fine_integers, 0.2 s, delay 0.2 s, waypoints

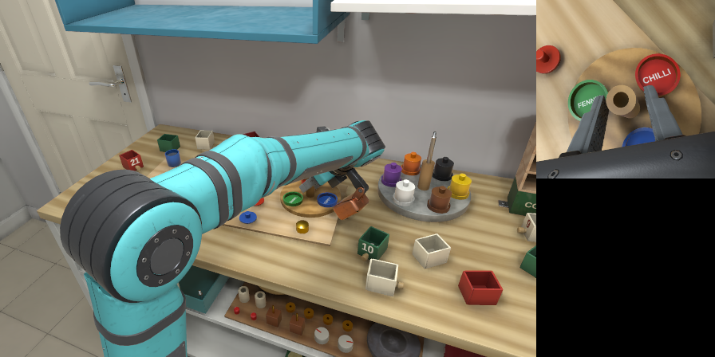R 667 -260 58, 42 48 -77, 75 -67 0, 40. Camera -154 -244 641, 82 10 -57, 8 -100 -6
66683,-26027,5795,-24833,-11116,-8937,4007

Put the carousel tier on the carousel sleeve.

66609,-26011,5249,-24851,-11114,-8912,6
